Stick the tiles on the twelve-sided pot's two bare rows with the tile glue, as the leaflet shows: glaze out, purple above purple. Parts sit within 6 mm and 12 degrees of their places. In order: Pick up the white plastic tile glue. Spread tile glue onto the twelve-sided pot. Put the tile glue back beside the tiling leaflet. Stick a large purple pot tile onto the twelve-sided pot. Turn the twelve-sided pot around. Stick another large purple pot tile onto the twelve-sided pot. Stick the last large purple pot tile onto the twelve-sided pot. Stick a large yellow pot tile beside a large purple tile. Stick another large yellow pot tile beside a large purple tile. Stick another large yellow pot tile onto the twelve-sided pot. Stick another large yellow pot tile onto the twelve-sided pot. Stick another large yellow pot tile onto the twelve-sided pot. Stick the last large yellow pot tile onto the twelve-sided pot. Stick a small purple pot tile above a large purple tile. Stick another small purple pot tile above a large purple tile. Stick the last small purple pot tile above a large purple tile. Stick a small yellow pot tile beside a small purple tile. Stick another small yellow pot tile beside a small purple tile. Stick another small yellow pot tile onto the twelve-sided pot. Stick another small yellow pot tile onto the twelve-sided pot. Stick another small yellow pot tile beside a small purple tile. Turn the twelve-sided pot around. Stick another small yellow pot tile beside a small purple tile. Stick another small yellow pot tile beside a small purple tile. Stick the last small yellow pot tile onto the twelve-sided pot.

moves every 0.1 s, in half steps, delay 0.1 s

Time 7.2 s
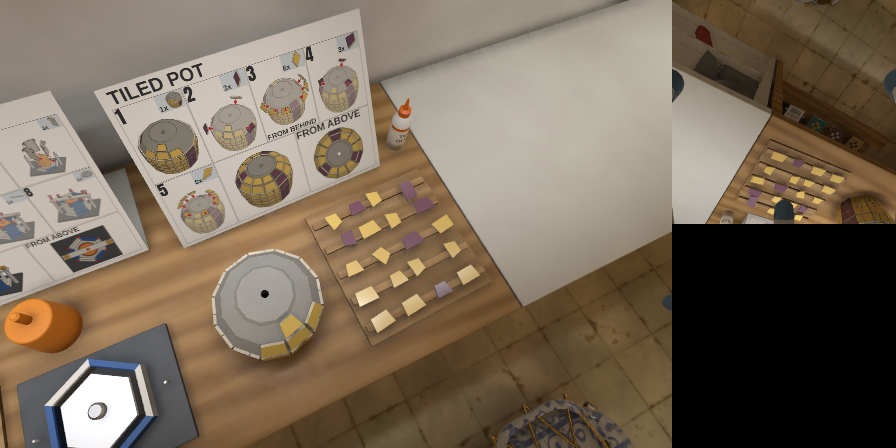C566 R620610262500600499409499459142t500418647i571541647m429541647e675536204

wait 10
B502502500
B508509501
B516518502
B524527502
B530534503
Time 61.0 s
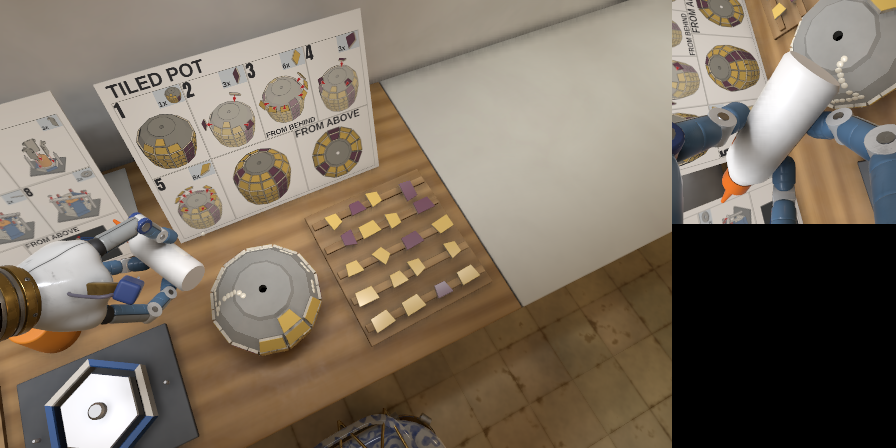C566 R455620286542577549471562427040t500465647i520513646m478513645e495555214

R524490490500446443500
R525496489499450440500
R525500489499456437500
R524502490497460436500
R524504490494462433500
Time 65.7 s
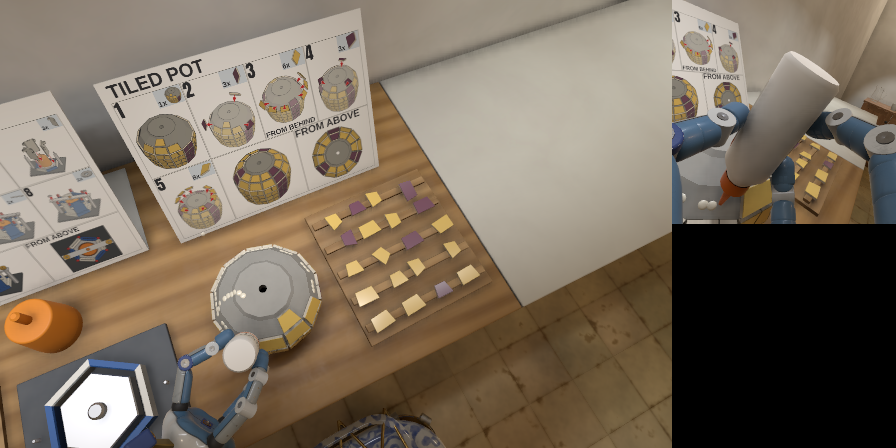C566 R483635262552488585585518451040t500464647i520513645m477512644e478567196

R504474500482502499500
R504458518465502489500
R518460538458500493500
R531470547459498500500
R538486551471500502500
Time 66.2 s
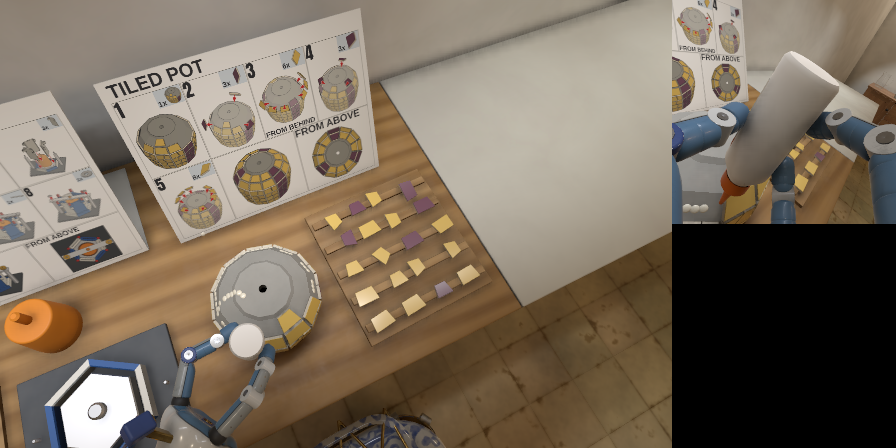C566 R486628264552505585585507447040t500464647i520513645m477512644e491554198

R536500546486500501500
R519508531
R504510514
R493506505
R487502499
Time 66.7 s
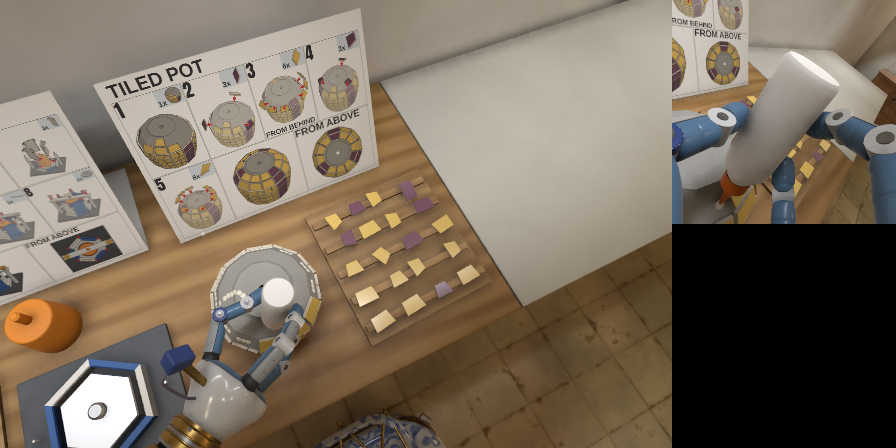C566 R493628273552518583585500447040t500464647i520513645m477512644e499549202

R486500497
R484500496
R482494495
R481490494
R482498499
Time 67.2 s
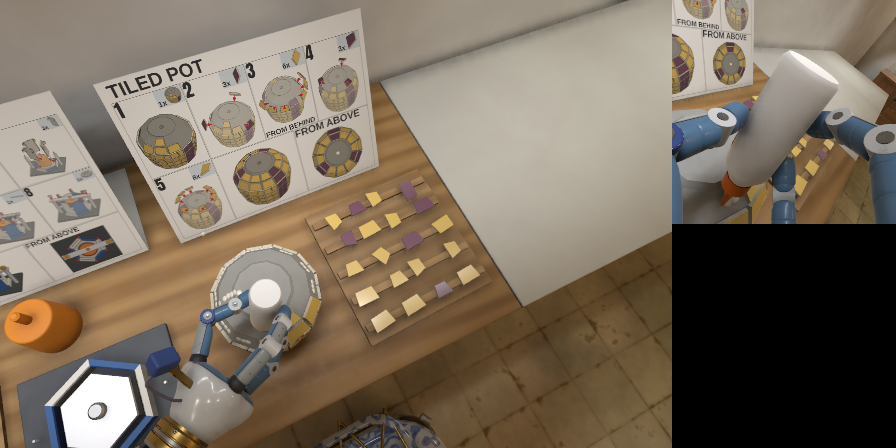C566 R488629273552518584585500447040t500465646i520513646m478513644e497550202

R483506506
R484506507
R485502506
R485500506500498500500
R485498506
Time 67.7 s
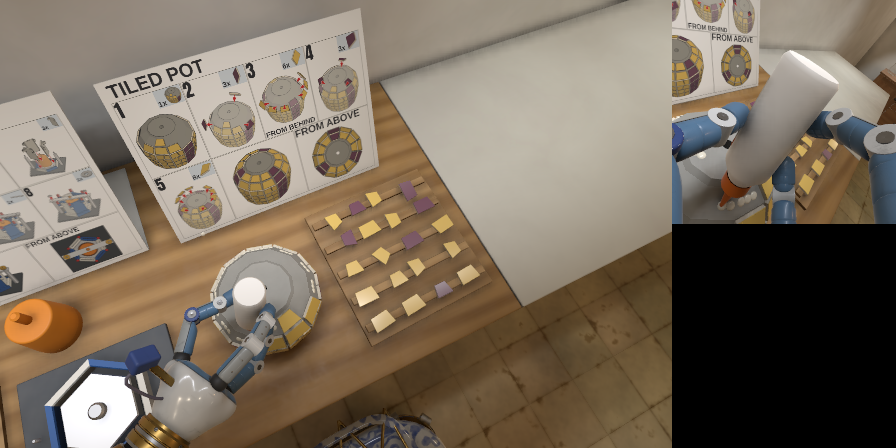C566 R484629274552518584585500447040t500465646i520513646m478513644e495552203

R484494505
R483490502
R488492500
hold
hold
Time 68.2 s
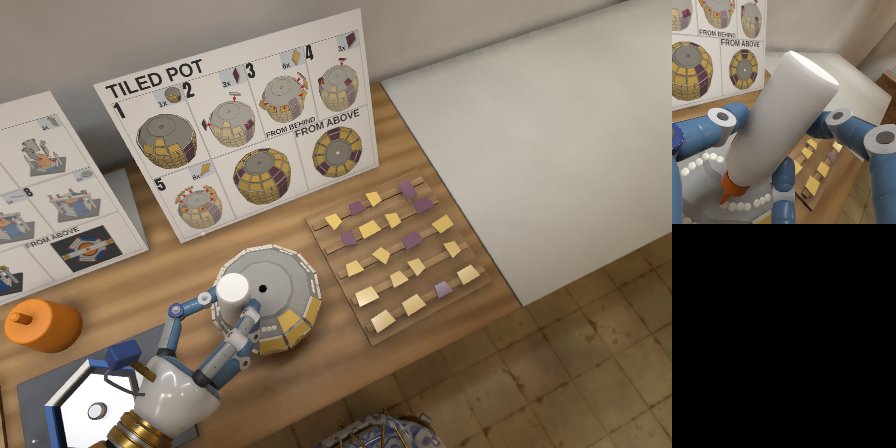C566 R480628274551518584585500448040t500465646i520513646m478512644e494553203

R495504509
R491510516e484512500
R490508517
R489502512m499494500
R491498511
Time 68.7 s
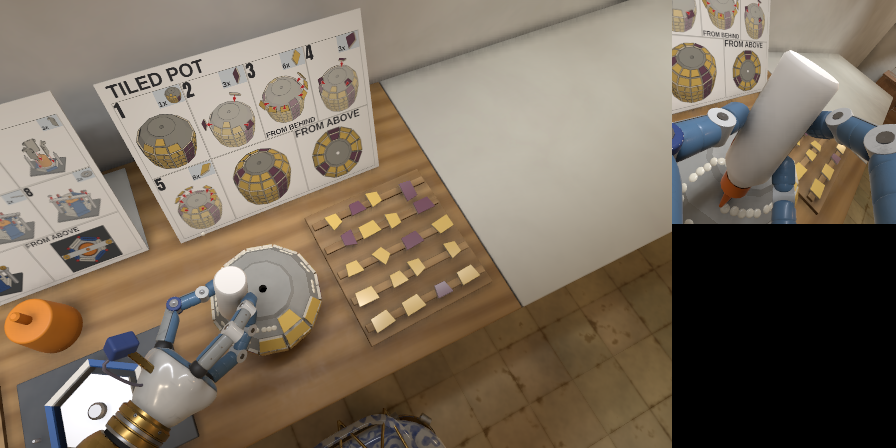C566 R478629277552518584585500448040t500465646i520513646m478512644e492554203

R490498510
R489494512501500498500
R486490513
R491498516
R496506519
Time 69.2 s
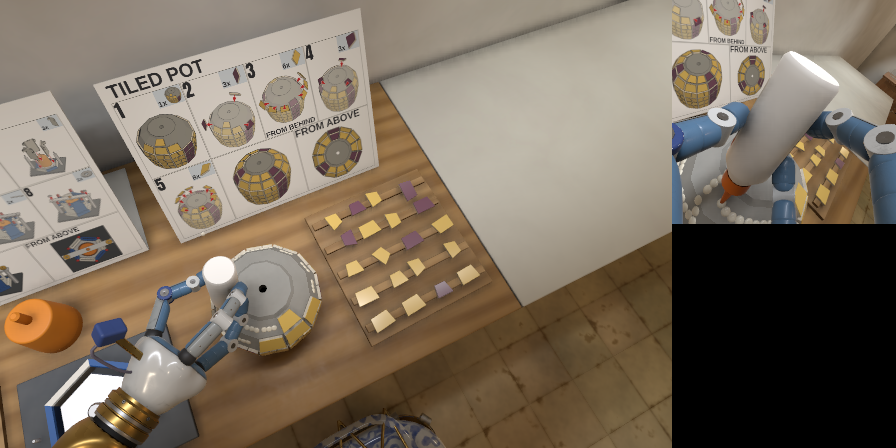C566 R475628280552517584585500447041t500465646i520513646m477513645e490556204

R498506520
R497502517
R498500515
R498498515
R496494516
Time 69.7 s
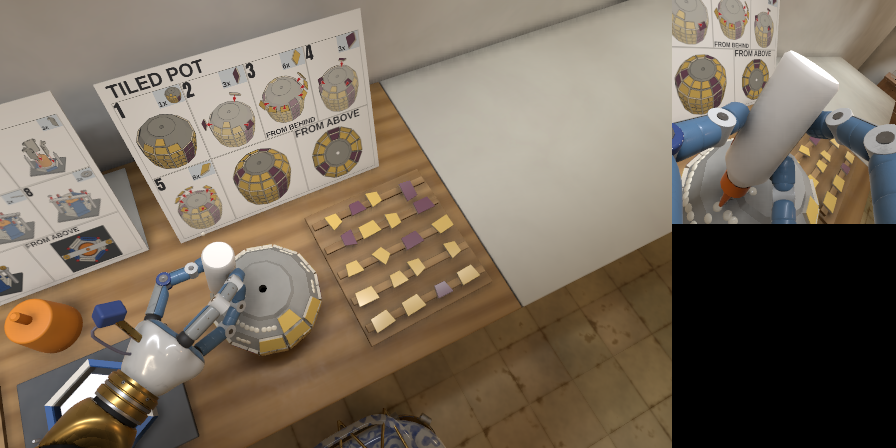C566 R474629284552517584585500447040t500465646i520513646m478512645e489557206

R495490518
R501498519
R506506517
R506506517
R506502515
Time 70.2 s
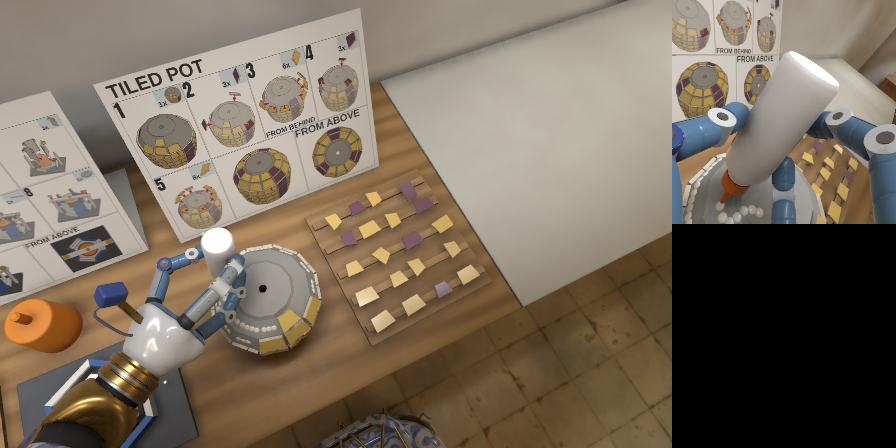C566 R474629289552517584585500447041t500465646i520513646m477513645e488558208

R506500515
R506498515
R504494518
R505490519
R509496517
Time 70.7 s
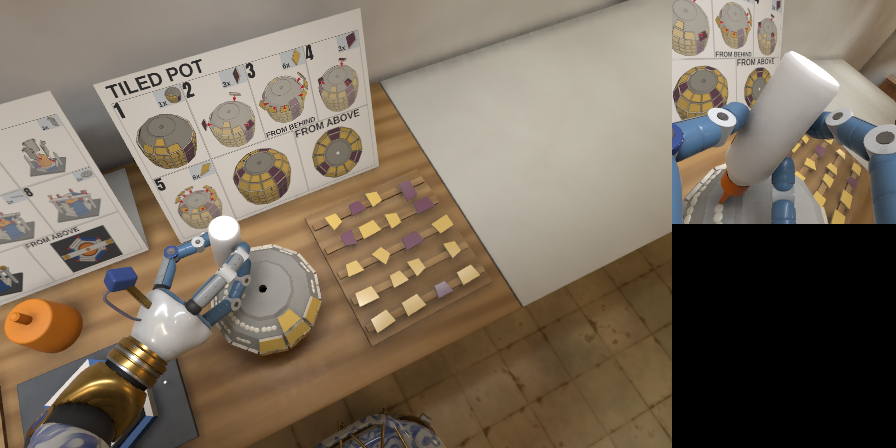C566 R475629294552517584585500447041t500464646i520513646m477512645e489559210

R514506512m500493499
R515506511
R515502511
R513500510
R510498510
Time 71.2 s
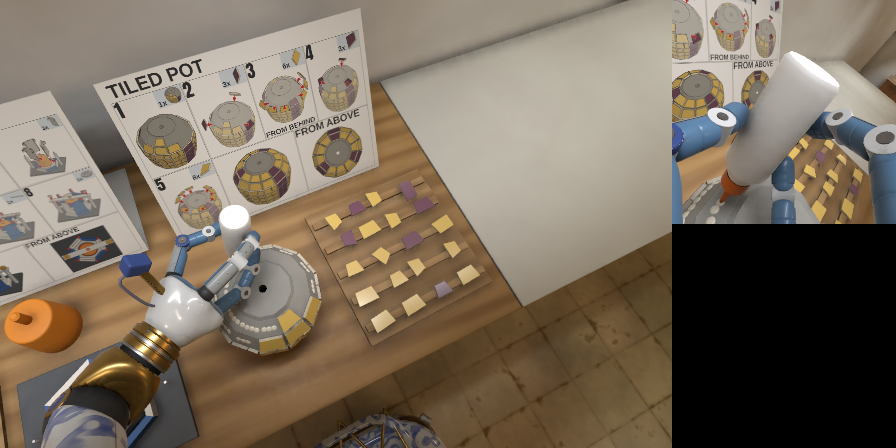C566 R478629297552517584585500447041t500464646i520513646m477512645e490558212

R511492513
R513488514
R508492509
hold
hold
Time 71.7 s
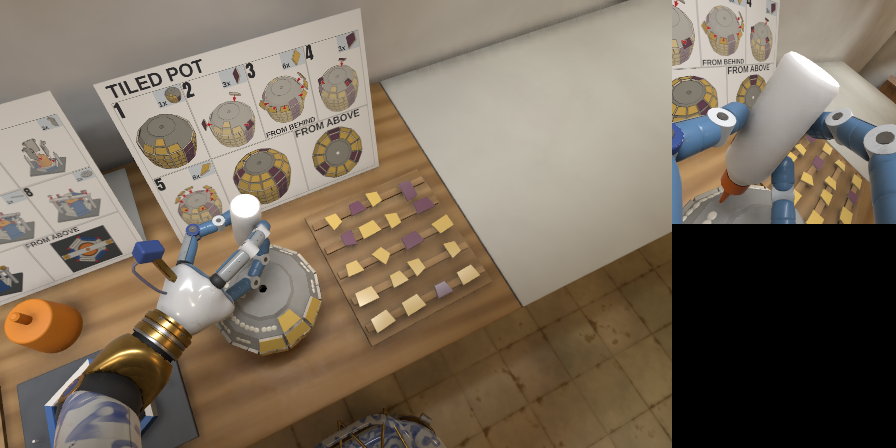C566 R481628300552517584585500447041t500464646i520513646m477512645e491557212

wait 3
R508504498
R516510495
R519508499
R517502503
R517500503
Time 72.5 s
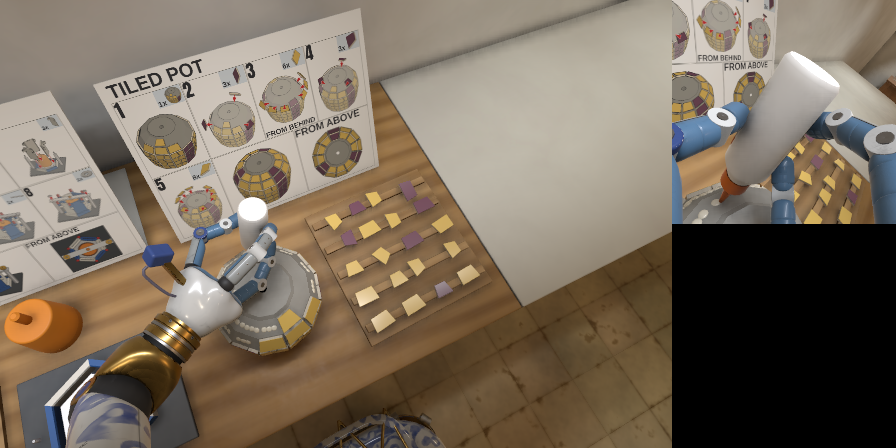C566 R483629300552517584585500448041t500464646i520513646m477512645e492557213

R515498502
R516494504
R519492506
R520498502
R517506494
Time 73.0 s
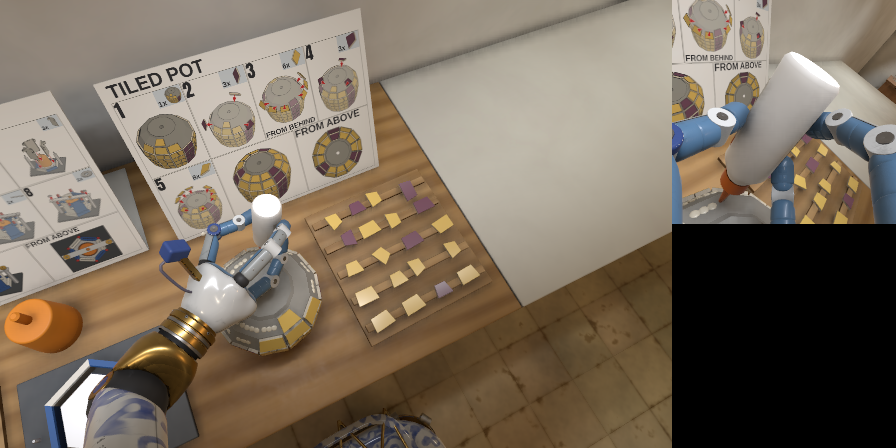C566 R487629301552517584585500448041t500464646i519513645m477512645e494555213

R516506493
R515502494
R516500495
R516498495i498489497m501494498
R518494496
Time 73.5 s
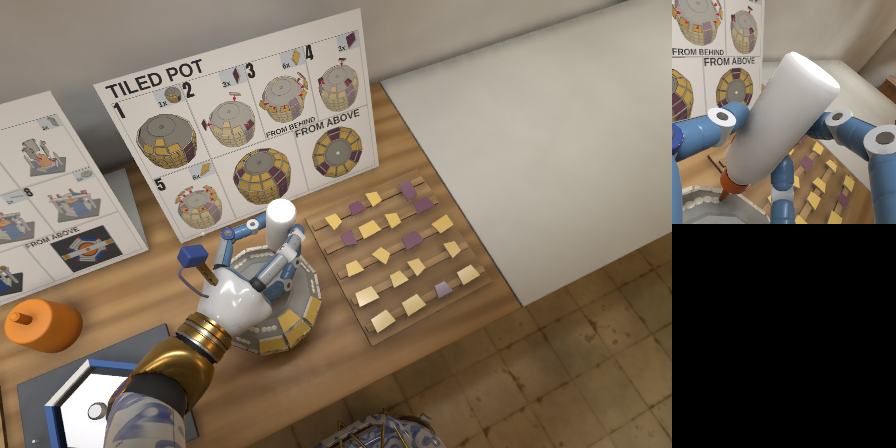C566 R492629300552517584585500448041t500464646i519513645m477512645e495554212

R518490496
R517496491
R512506486
R511506485
R510502487
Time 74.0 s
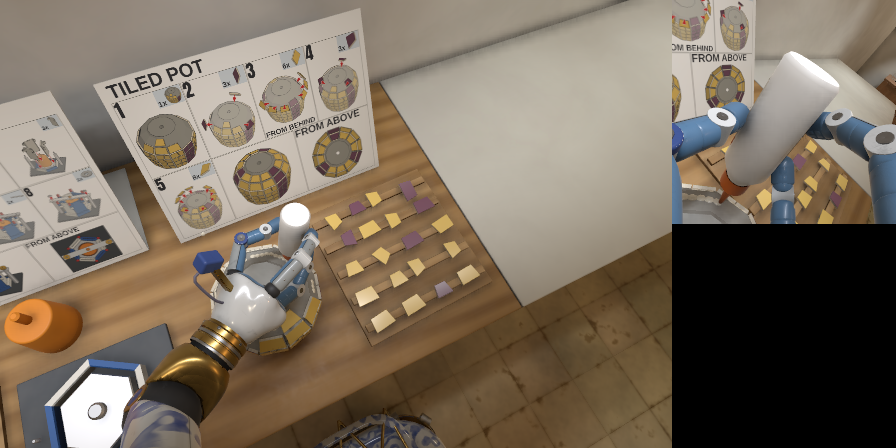C566 R497629298551517584585500448040t500464646i519513645m477512645e498552211

R511500488
R510498490
R513494489
R514492487
R510498483
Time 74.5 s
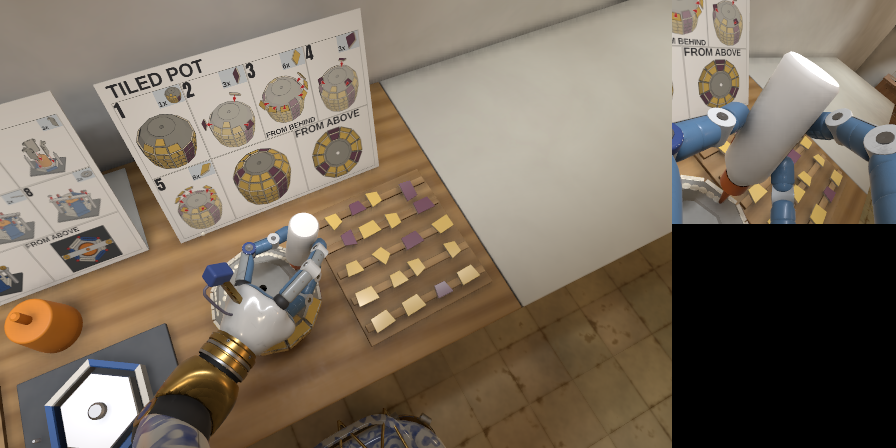C566 R500629294552517584585500448040t500464646i519513645m477512645e499550210

R504506481
R501506482
R503502483
R504500484
R503500486
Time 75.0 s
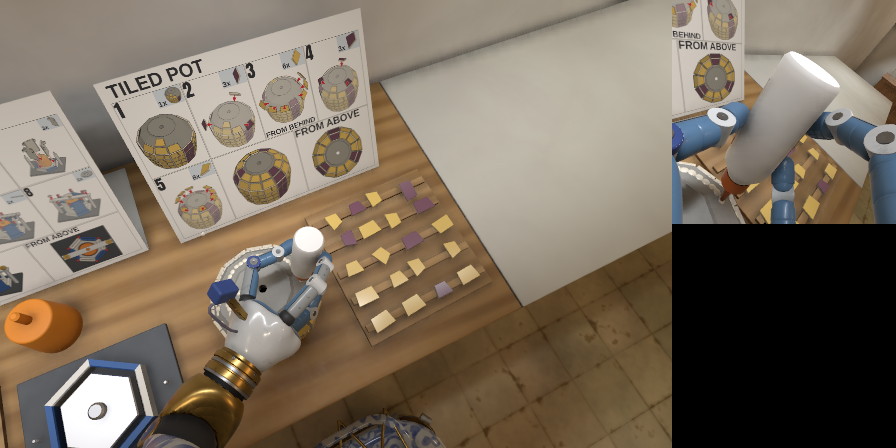C566 R501629290552517584585500448040t500464646i519513645m477512645e500549208

R504494484
R506490481
R502498480
R495508484
R493506484
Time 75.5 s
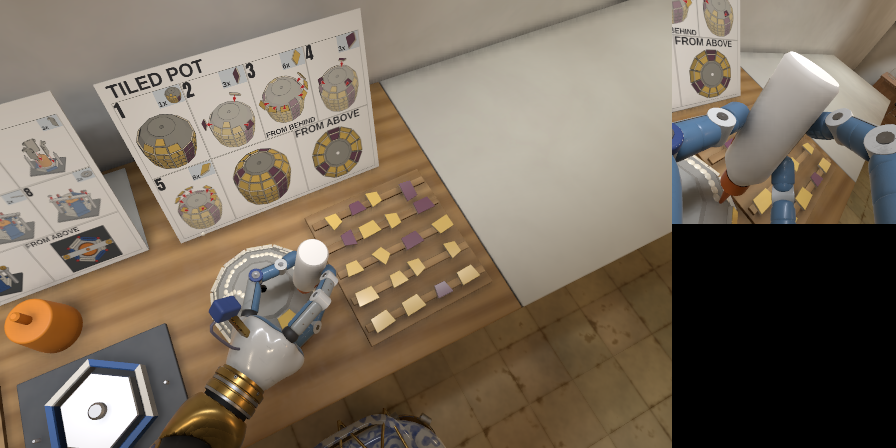C566 R502628285551517584585500448040t500464646i519513645m477512645e502548206

R493502484
R494500485
R496500486
R501494489
R504490493
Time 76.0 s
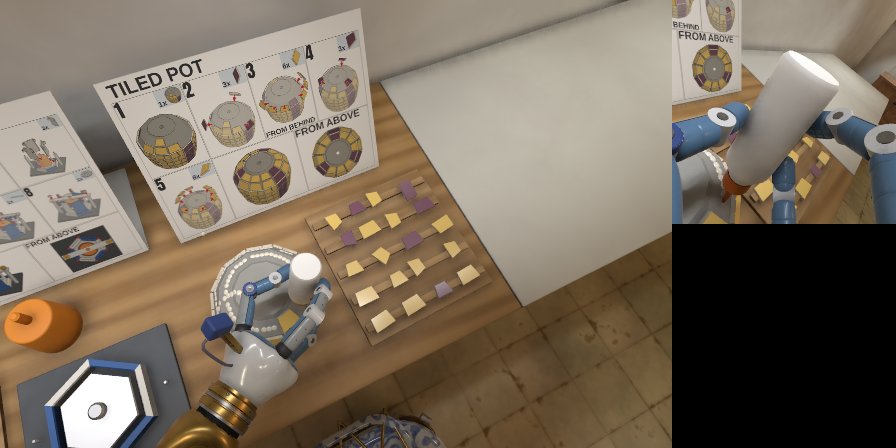C566 R501629281552517584585500448041t500464646i520513645m478513645e501548205

R504492497
hold
hold
R501488498
R501478498501500503500
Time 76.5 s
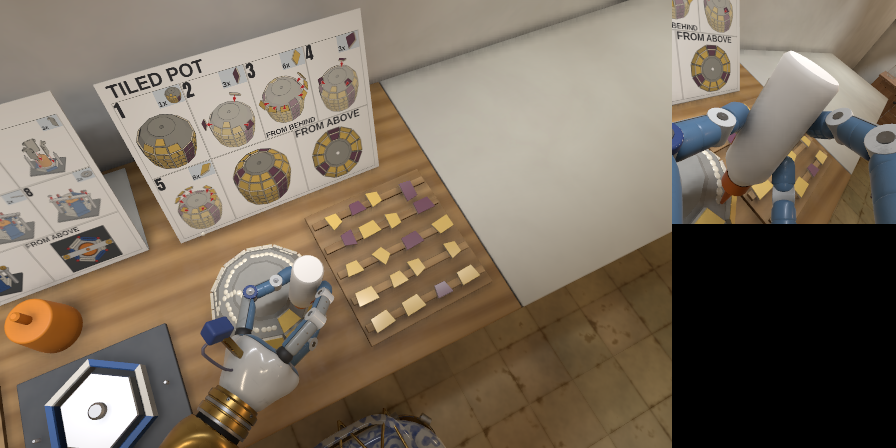C566 R501628280552517584585500448041t500464646i520513645m478513645e503547204

R497470501506502510500
R492466502513504521500
R486470504525508537500
R481478505533510551500
R475486507539512561500
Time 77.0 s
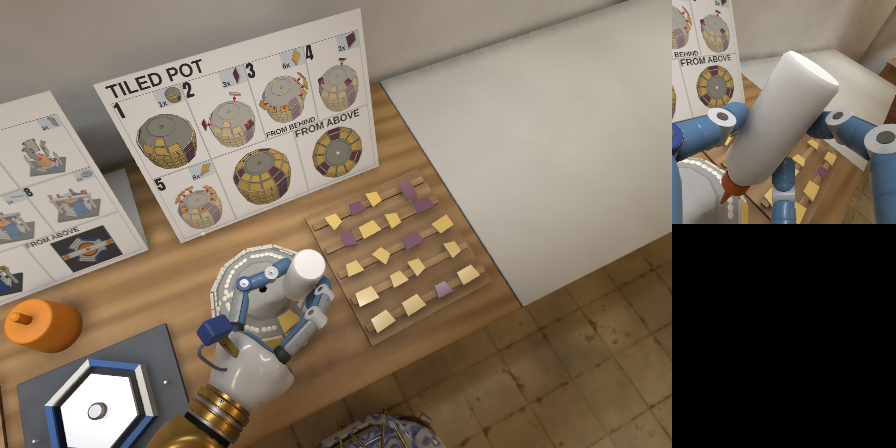C566 R500621281552517584582519446041t500464646i520513645m478513645e507544202

R474488506543512566500
R475490507543512566500
R475492507543510566500
R475494507543510566500
R476496505542510567500
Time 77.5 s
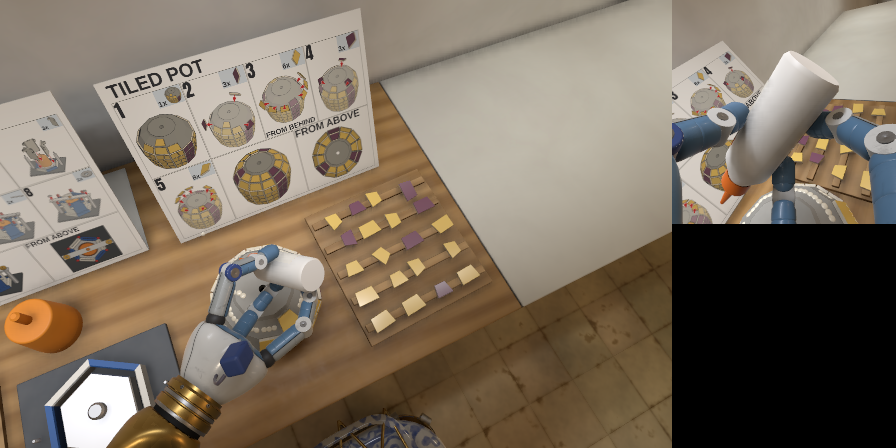C566 R493618283552515584546578458040t500464646i520513645m478513645e504546202

R476500505542510567500
R478504506542510567500
R479506504542510567500
R481506505541510569500
R481506505541510569500
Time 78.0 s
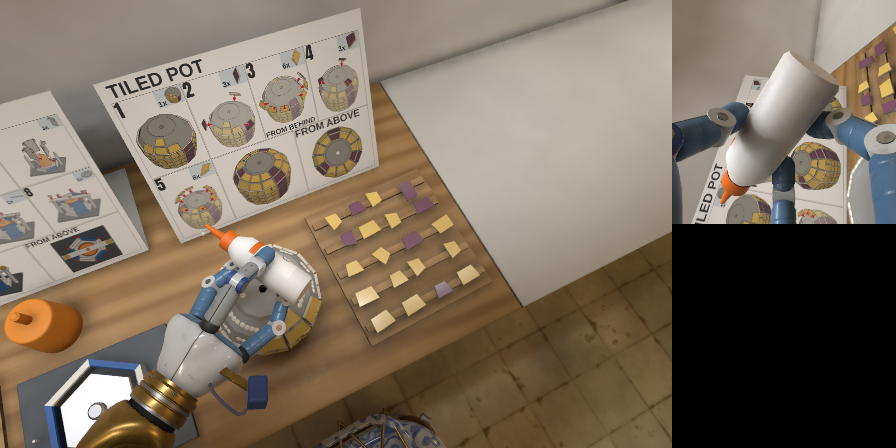C566 R487618284552514584485599493040t500464646i520513645m478513645e499549203

R481508505542508567500e479514493
R485510503543508566500
R487512502546508565500
R489516503550506562500
R490520501551504561500
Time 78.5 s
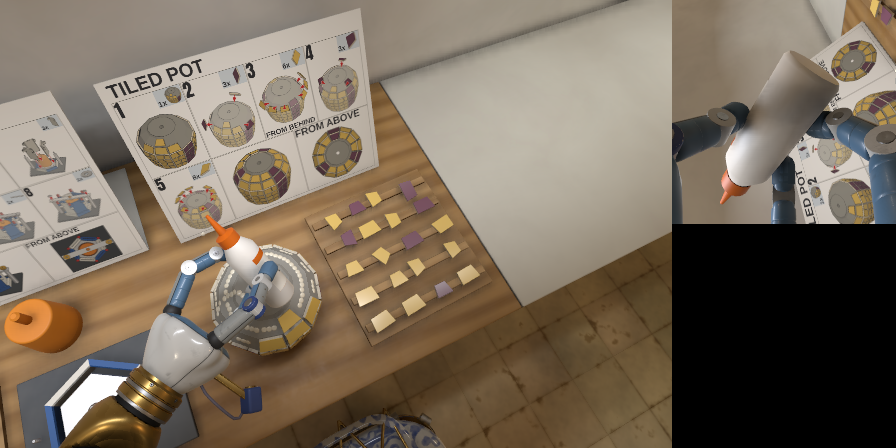C566 R482621285552511585433566533040t500464646i520513645m478513645e494553202

R493522501550502558500
R495524502546502553500
R495530502535500540500
R497534501522500526500
R500536500509500512500
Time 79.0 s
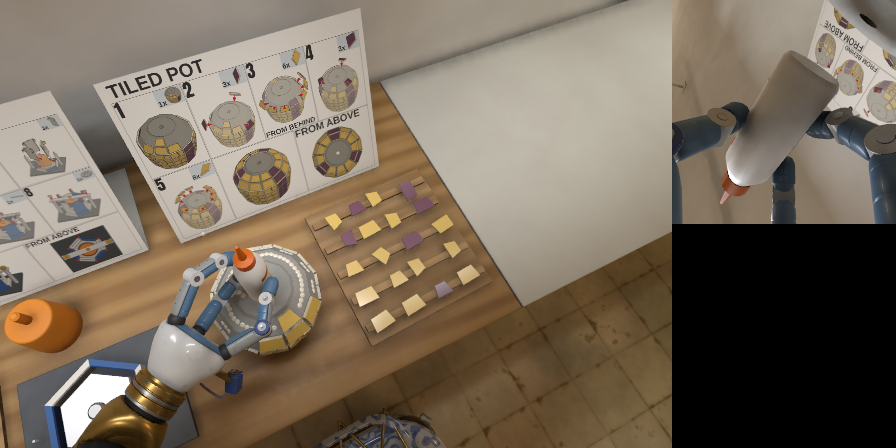C566 R480627286552500585415509552040t500464646i520513645m478513645e484561202

R500532500503500504500
R500522500
R500512500
hold
hold
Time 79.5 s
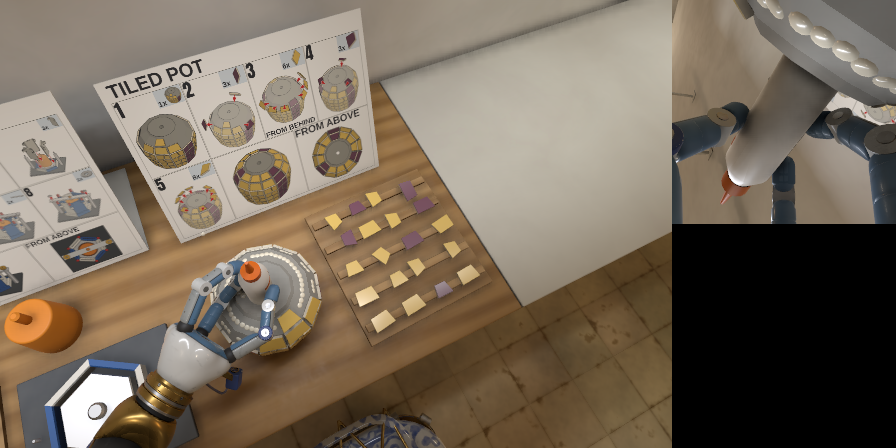C566 R480634286553499585415501553040t500464646i520513645m478513645e479567202

hold
R503500499t500508498i498495499m500496500
R504500497t500501500i499500500m501500500
Rt500499500i501500500m499500500
Rt500499500i502500500m498501500
Rt500498500i503500500m497501500
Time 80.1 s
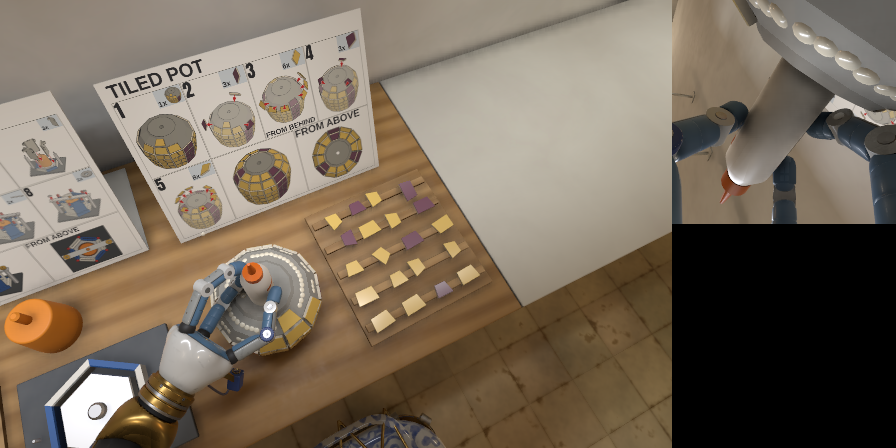C566 R481634285552499585415502552042t500463647i520514646m478513645e479566202

Rt500498500i503501500m496501500
Rt500494500i512506500m490505501
Ri513506500
Rt500498500i510505501
Rt500502500m496503501
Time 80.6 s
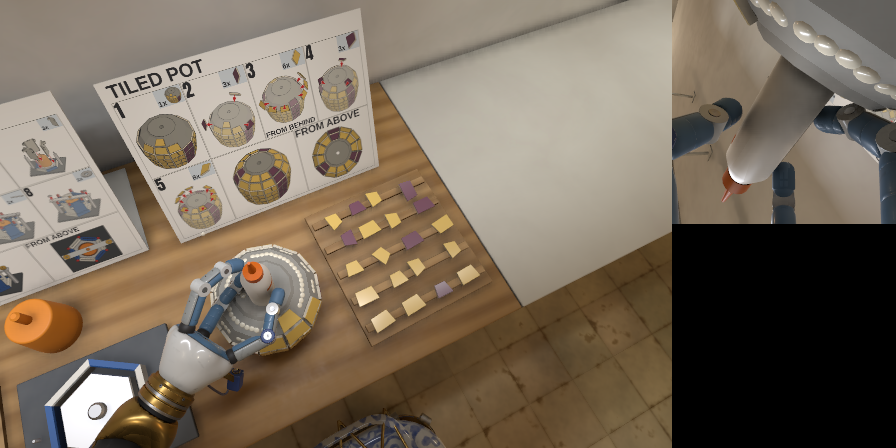C566 R481634285552499585415502552059t500457647i530518646m470517646e479566202

R502494501t500503500i503501501
R502486501i504501501
R501470498i502500500
R501452498
R503440499499500502500
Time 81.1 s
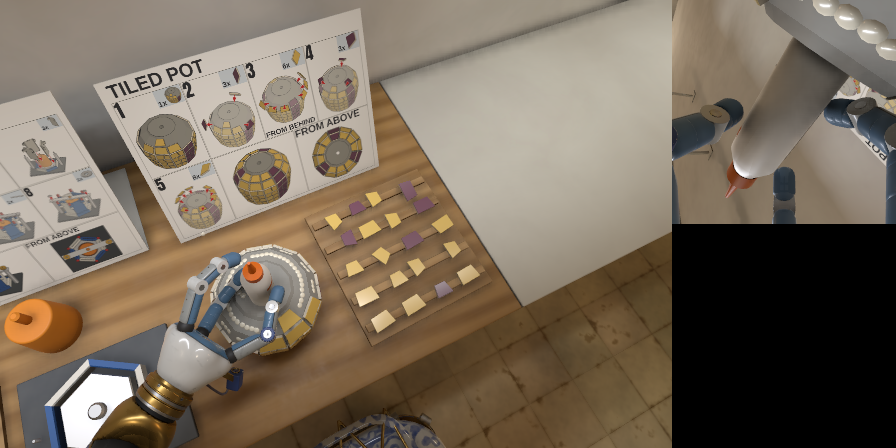C566 R481631285552499585415502552064t500459647i535520647m466520647e481564202

R502438501
R501442498489500508500
R501452498471500518500
R507466499454502529500
R509480500438502536500
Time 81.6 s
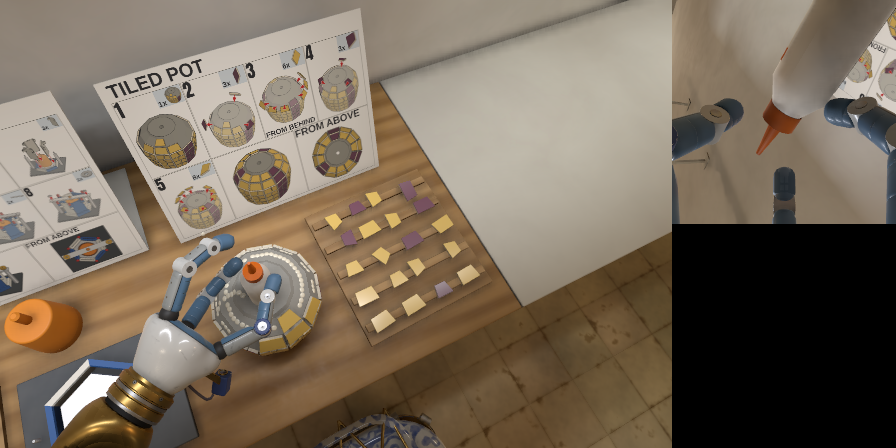C566 R481617285552512585415501552064t500459647i535520647m466520647e495551200

R506486501429500540500
R506486501427496537500
R505486503424486529500
R509486505426472518500
R509486505429458513500
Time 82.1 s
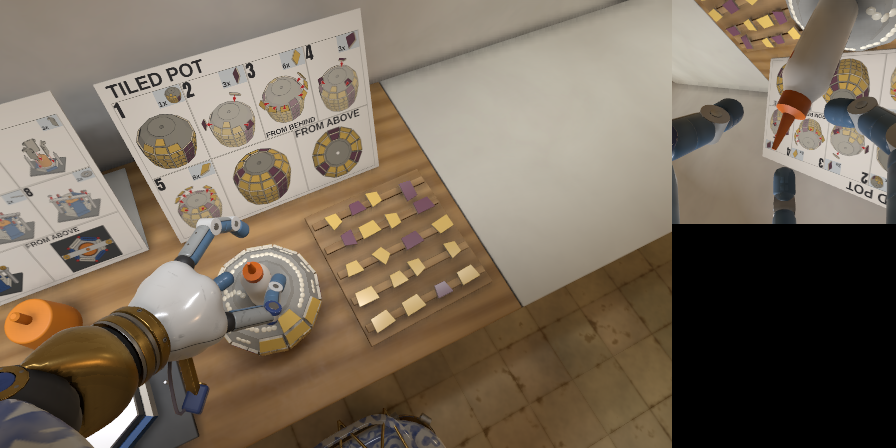C566 R482614284536573558412506548064t500459647i535520647m466520647e519540202

R508488507430450514500
R509490508434444516500
R511492509438442520500
R510492506442442525500
R508494507447444530500
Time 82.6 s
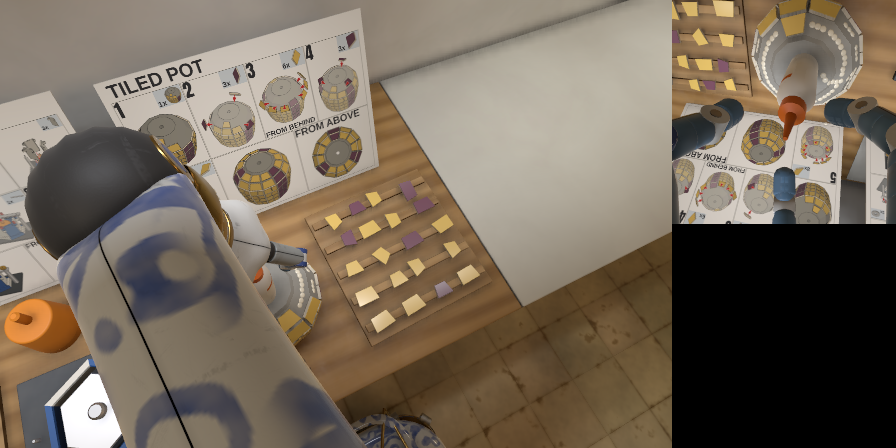C566 R483611284506599514400507497064t500460647i535520647m466520647e525540210

R508498507457452528500
R507500504470466525500
R504500500482480515500
hold
hold
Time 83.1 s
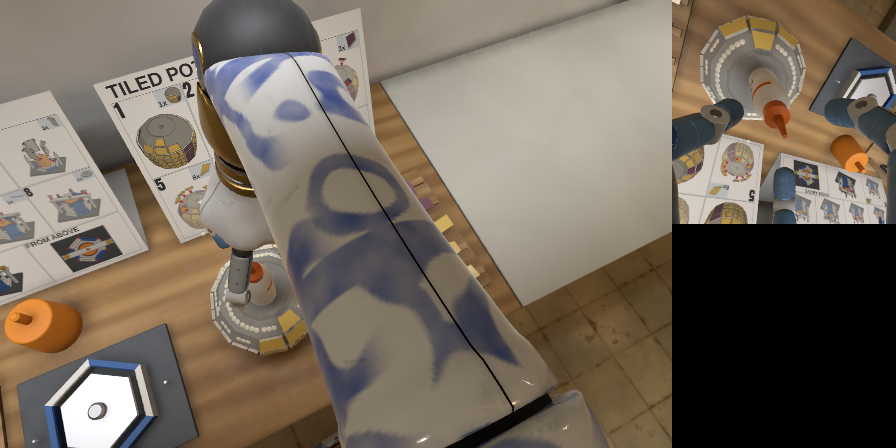C566 R483609285485597481409479464064t500460647i535520647m466520647e525544223

hold
hold
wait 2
R501502498
hold
hold
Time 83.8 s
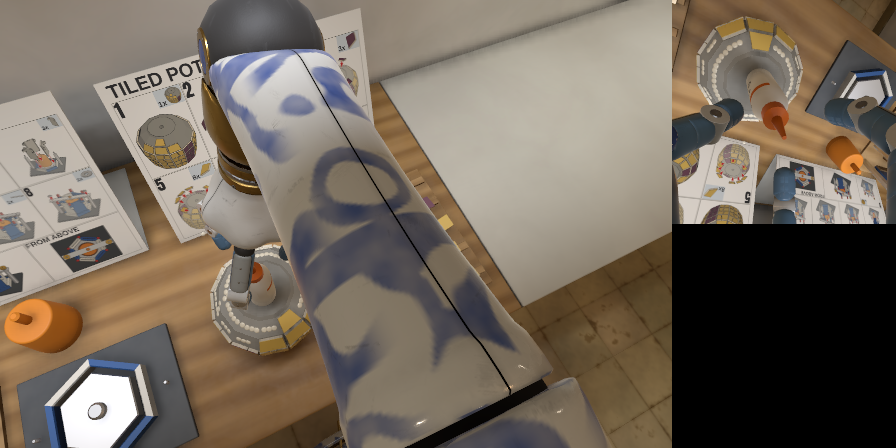C566 R483609284485597479410478463064t500460647i535520647m466520647e525544223

hold
R499508502t500505500i495498500m504497500
R497516501
R496526500t500501500i499499500m501499500
R496534500t500505499i494497499m506497499
R496538503t500501500i499499500m501500500
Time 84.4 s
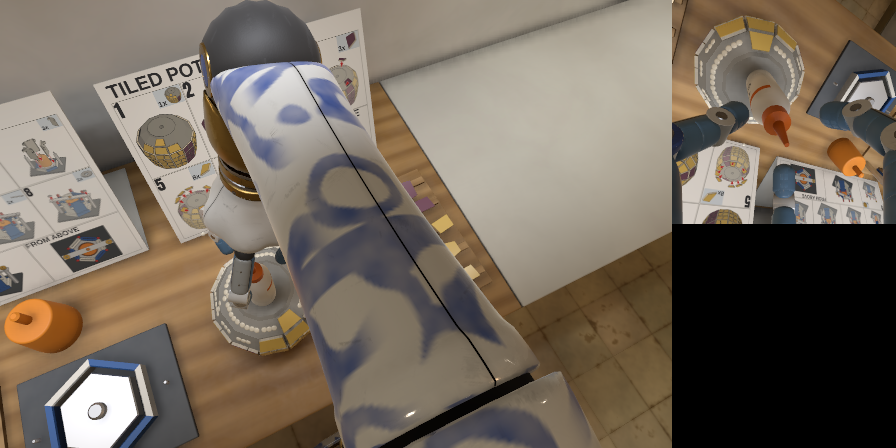C566 R483612284485597479410478463057t500464647i532519647m469518647e524545223

R497538501
R500538500500500500500
R500538500
R500538500
R500536500
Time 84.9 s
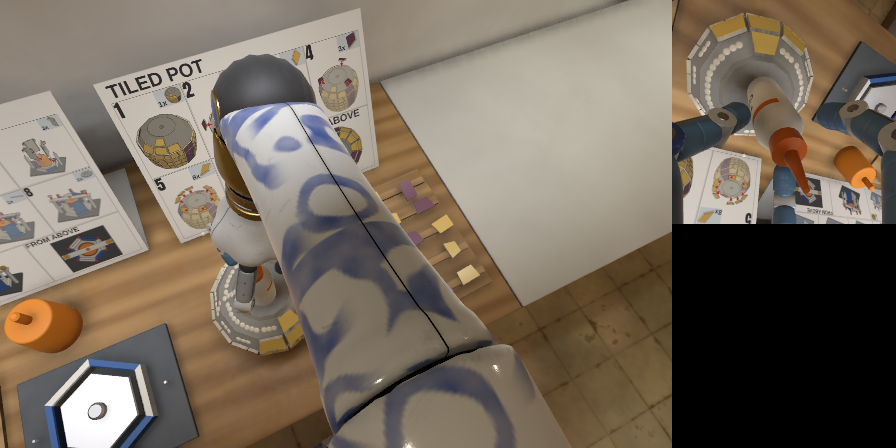C566 R482623285485597479410478463054t500465647i530517647m470518646e523546225

R500528500
R502520501
R500510500
R500504500
hold
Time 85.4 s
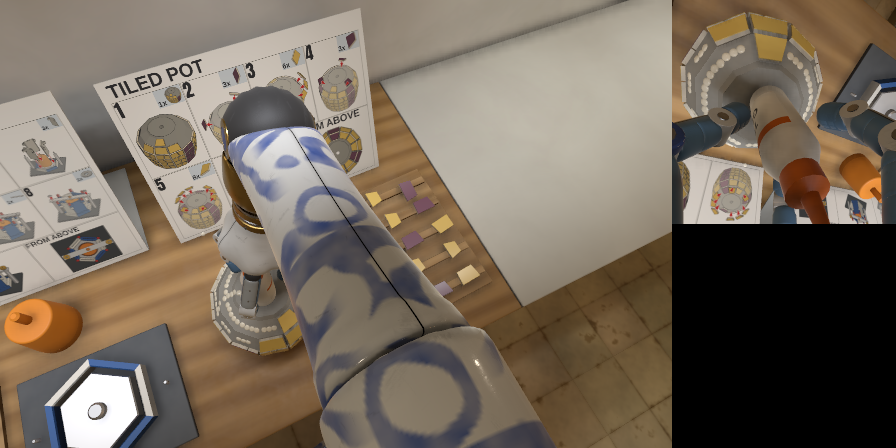C566 R482630285485597479410478463054t500465647i530517647m470518647e523547226

hold
Rt500503500i498499500m502498500
Rt500505500i496497500m504497500
Rt500505500
Rt500505500i496497500m504498500
Rt500505500i495498500m504498500
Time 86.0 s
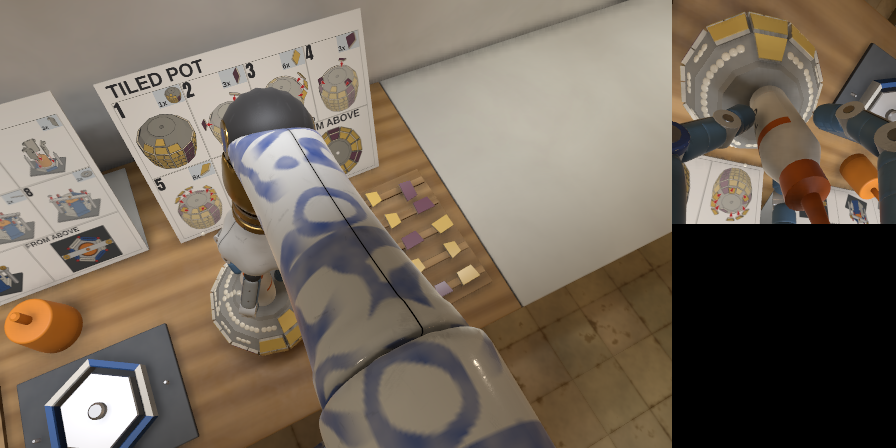C566 R482630285485597479410478463046t500469647i527515647m473515647e523547226

Rt500505500i495498500m504498500
Rt500505500i495498500m504498500
Rt500501500i496497500m504498500
Ri500499500m504498500
Rt500504498i496497498m504498498
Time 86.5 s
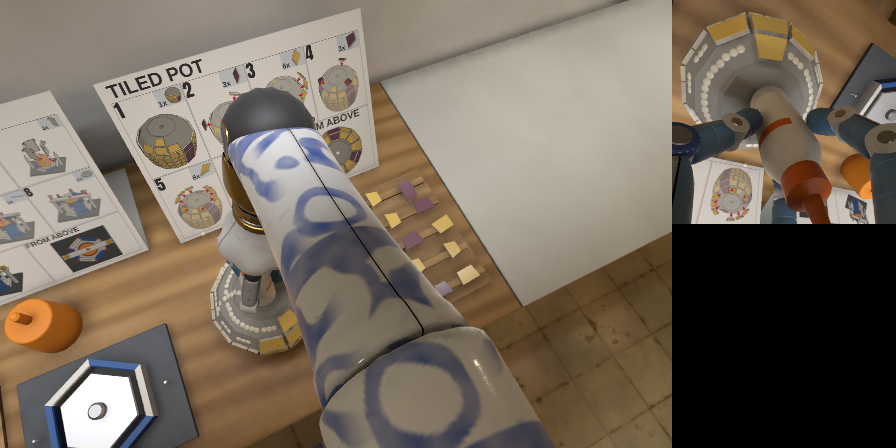C566 R482630285485597479410478463036t500474647i523514647m478513647e523547226

Rt500509496i490494495m508495496
Rt500510497i489494495m509495496
Rt500509497
hold
hold
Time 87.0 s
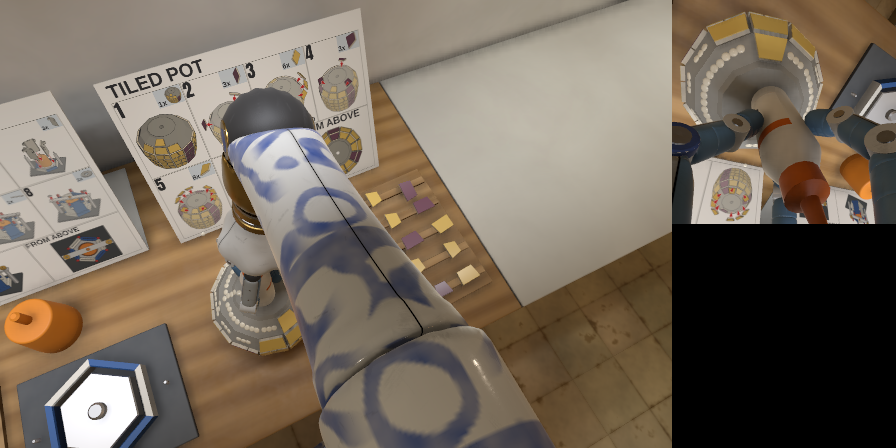C566 R482630285485597479410478463034t500475646i521513646m479512646e523547226

Rm508494496
R500496500
R500490500
R501480498
R501466498
